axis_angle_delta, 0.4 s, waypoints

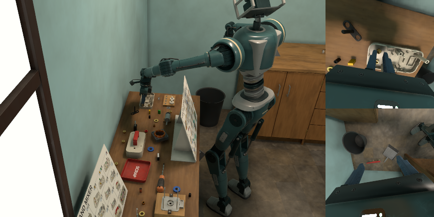R 499 -460 130, -1 0 -100, -83 55 1, 92. L 529 382 41, 9 6 -99, 63 -78 1, 18. Base. Camera -889 1630 1275, 58 -59 -56, -70 -71 2

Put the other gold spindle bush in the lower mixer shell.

right position: 0.0 0.0 0.0
left position: -0.3 0.2 0.0; rotation: 0.09 -0.27 -0.96 42.4
base: 0.0 0.0 0.0
